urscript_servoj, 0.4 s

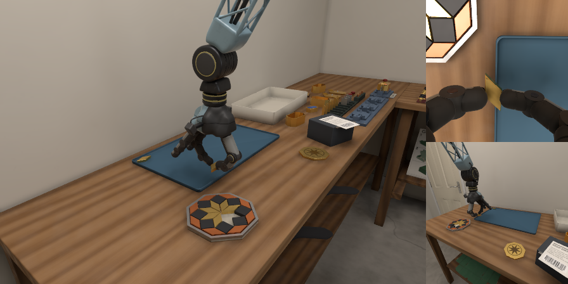R joints -15 49 -16 103 23 29 8, 731 35 59, 4 -2 -100, 92 -39 4, 13, tips 0 -23 158, 30 118 163, 0 13 160, -30 118 163. Torso joints 578. Camera 515 715 445, 28 -87 -41, -96 -30 -2
servoj([-0.2648, 0.8617, -0.2729, 1.7962, 0.3986, 0.4981, 0.1404])
rq_move(233)
set_thumb([0.000, -0.023, 0.158])
set_index([0.030, 0.118, 0.163])
set_middle([0.000, 0.013, 0.160])
set_ring([-0.030, 0.118, 0.163])
set_torso([0.578])

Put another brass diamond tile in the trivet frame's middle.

servoj([-0.3088, 0.8201, -0.1736, 1.8710, 0.2842, 0.4453, -0.0489])
rq_move(255)
set_thumb([0.000, -0.022, 0.158])
set_middle([0.000, 0.011, 0.159])
